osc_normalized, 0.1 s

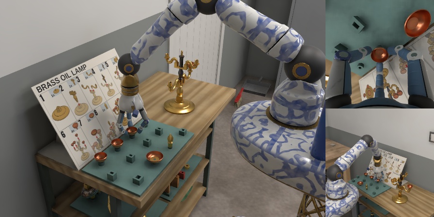R 555 193 48, 0 0 -100, 93 37 0, 40, tips 0 -29 146, 24 14 145, -24 14 145. Base. Camera -131 945 712, 51 -70 -49, -80 -59 1

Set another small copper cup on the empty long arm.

[0.000, 0.000, 0.000, 0.000, 0.000, 0.000, 0.32, 0.000, 0.000, 0.000, 0.000, 0.000, 0.000, 0.000, 0.000, 0.000, 0.000, 0.000, 0.000]
